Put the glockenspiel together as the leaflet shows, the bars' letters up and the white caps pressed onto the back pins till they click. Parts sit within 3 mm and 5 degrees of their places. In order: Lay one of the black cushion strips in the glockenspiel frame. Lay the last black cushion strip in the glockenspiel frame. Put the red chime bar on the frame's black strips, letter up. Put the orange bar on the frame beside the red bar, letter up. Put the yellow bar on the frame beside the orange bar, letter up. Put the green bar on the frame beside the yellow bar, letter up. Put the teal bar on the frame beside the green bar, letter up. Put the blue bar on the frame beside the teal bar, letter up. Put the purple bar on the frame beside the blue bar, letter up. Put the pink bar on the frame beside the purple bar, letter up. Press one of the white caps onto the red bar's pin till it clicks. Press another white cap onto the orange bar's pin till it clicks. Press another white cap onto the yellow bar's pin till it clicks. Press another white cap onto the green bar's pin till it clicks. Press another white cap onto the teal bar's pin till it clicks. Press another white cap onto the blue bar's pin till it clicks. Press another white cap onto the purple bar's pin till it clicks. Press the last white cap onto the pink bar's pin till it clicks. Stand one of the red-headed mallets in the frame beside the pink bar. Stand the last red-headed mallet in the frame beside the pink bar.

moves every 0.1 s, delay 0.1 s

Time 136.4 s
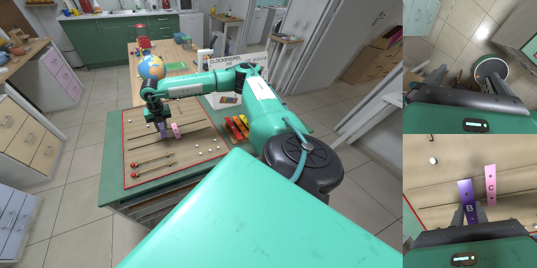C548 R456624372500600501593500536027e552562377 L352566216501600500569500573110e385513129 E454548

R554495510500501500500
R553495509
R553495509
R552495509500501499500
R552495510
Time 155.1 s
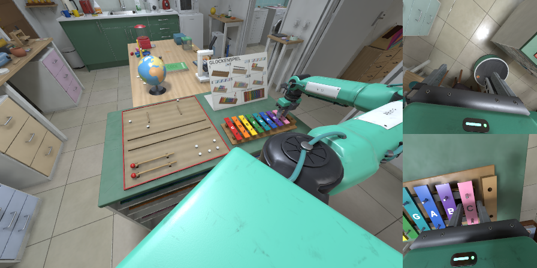C548 R615634404500600500595500530034e632552316 L352567217501600500569500573110e383513129 E454548

hold
R500487499e502502495
R499475499
R490468499500501500497
R479468500500502500497
R464478501500503500500
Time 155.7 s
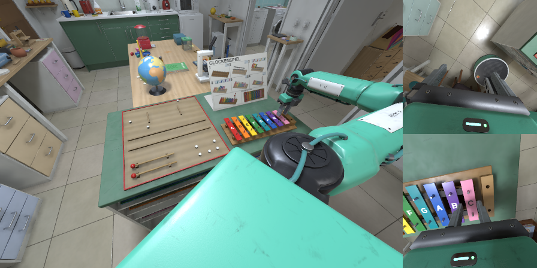C548 R612624404500600500596500529031e632551315 L352568217501600500569500573110e383513129 E454548

R453490502500504500500e494502514
R449496502500504500500e492504518
R449497502500504500500e491505520
R448497502500504500500
R449497502500505500500
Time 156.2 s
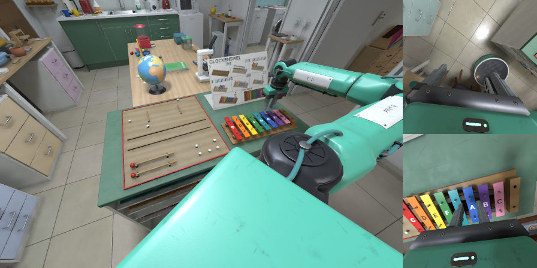C548 R586618405501600500598499522031e628551325 L352567217501600500569500573110e384513129 E454548

R449498501500505500500
R448499502500504500500
R450500502500504500500
R450501502500504501500
R455502502501503501500
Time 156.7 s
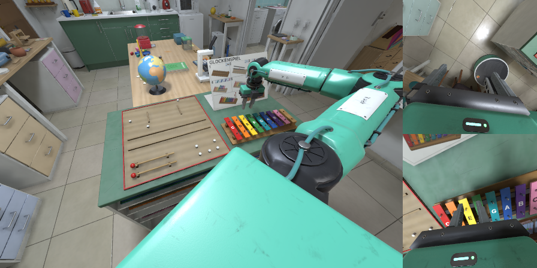C548 R557618407501600500599499514031e618553340 L352567217501600500569500573110e384513129 E454548

R462502501501503500500
R470501500500503500500
R478501500
R489500500
hold
